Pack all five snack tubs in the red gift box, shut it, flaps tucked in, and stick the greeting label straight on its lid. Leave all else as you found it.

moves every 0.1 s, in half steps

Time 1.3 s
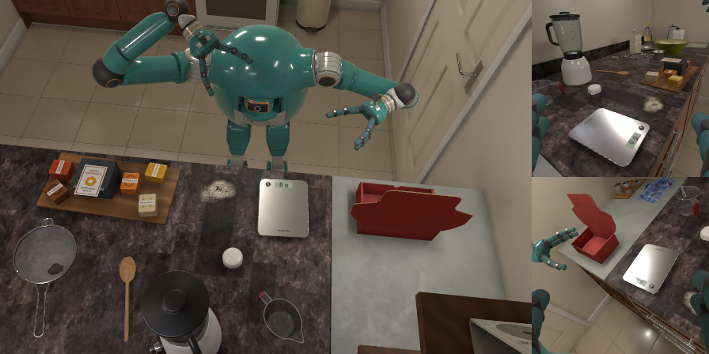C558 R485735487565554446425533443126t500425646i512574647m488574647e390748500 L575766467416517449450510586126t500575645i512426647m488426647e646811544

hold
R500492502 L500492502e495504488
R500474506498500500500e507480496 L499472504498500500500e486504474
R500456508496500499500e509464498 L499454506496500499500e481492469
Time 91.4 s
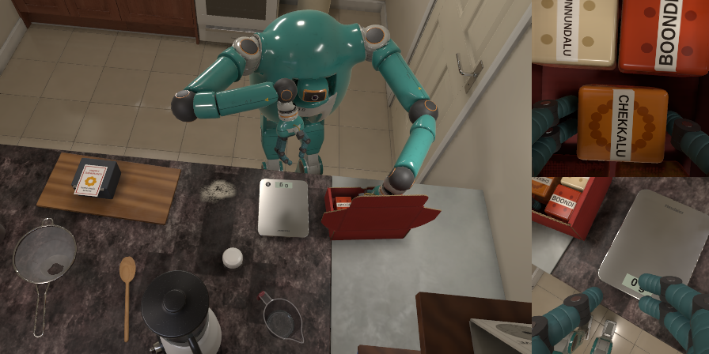C558 R538790454519591463412500453032t500475646i512524647m488524647e453751470 L600822420476597497492501600075t500546645i512455647m488454646e645772489

Lm500493501
hold
hold
L502476500m500496500
R502500499 L502444500t500496500i500504500m500501500
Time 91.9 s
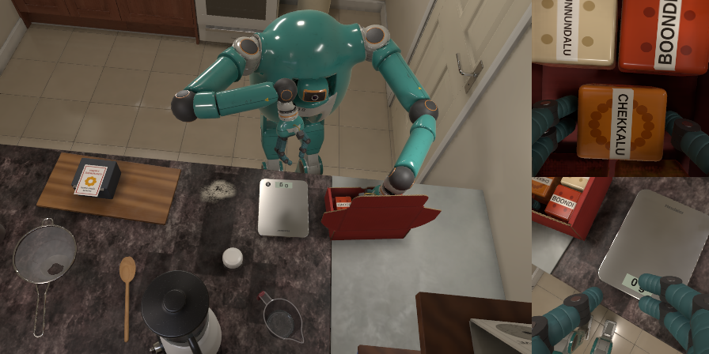C558 R538790454519591463412500453032t500475646i512524647m488524647e453751470 L601821420476597497492501600077t500546645i512455647m488449647e645771489

L500414498t500488500i500512500m500510500
L500400500t500488500i500512500m500511500
L500394502497500497500t500489500i500512500m500511500
L500394502491498494500t500490500i500510500m500512500e500438502
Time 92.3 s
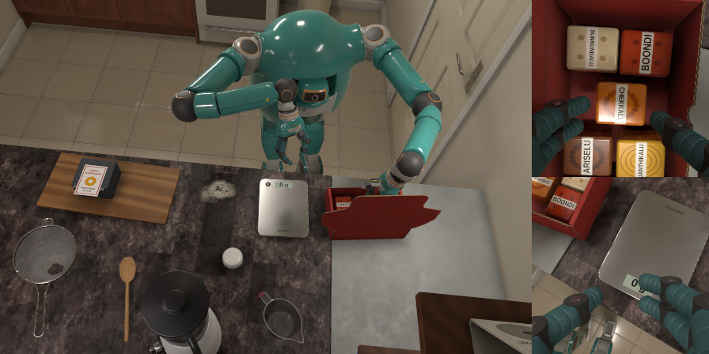C558 R538790454519591463412500453032t500475646i512524647m488524647e454751470 L601800420477597496492502600054t500534645i512466647m488459647e644761488

L499394506484498488500t500495500i500505500m500512500e508436508
L498394510477500484500t500495500i500505500m500511500e513438514
L495398513471498483500t500496499m500502499
L495394513469498482500t500498500i500502500m500503500
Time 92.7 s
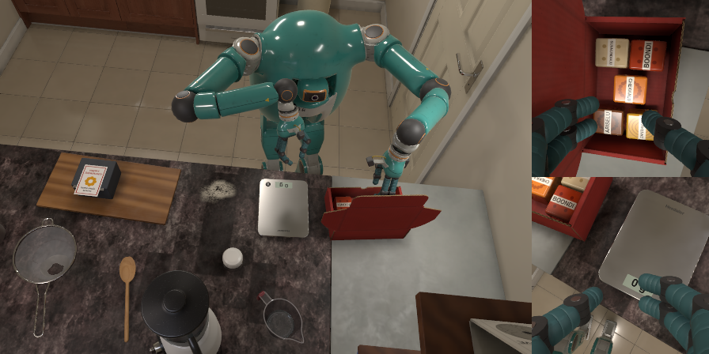C558 R538790454519591463412500453032t500475646i512524647m488524647e454751470 L600776422487597480492519598038t500527645i512473647m488471647e647747491

L498400508470498480500t500497499i500502499m500503499
L499402498472498481500t500494499i500505499m500507499
L498422465479500486500t500501500i500499500m500502500
L501450430487500493500i500499501
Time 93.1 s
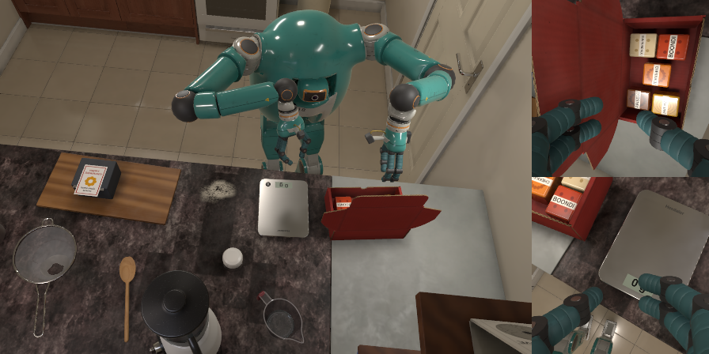C558 R538790454519591463412500453032t500475646i512524647m488524647e454751470 L600756420500592460495540592031t500523645i512476646m488475646e644736493

L503474420495500497500
L502486433i500499500
L501494461
L499498489498500500500
